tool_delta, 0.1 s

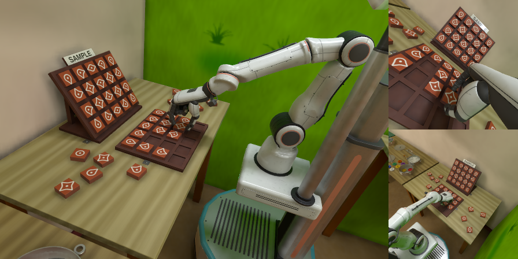R 21 560 885, -5 100 8, -95 -7 31, 26, tips 21 34 177, 22 99 178, 9 64 90, -15 60 80, -31 59 73. Base. Camera 602, 8 55 83, 99 -14 0

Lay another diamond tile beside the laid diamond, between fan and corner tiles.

R500500502500507499485t501514497i502487497m500499500r500500500l501500500 B500500500
